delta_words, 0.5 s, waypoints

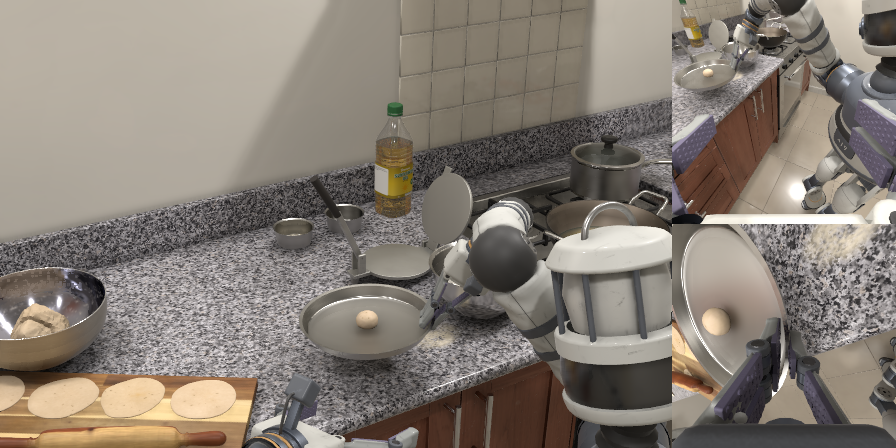R 159 807 1335, -53 85 7, 84 53 -11, 6. L 23 626 804, 57 30 77, 81 -2 -59, 120. Camera 914, 0 43 91, 100 1 0

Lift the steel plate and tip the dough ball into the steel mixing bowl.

R right 24 up 46 away 14 cw 6 close 6 L right 0 tipaway 0
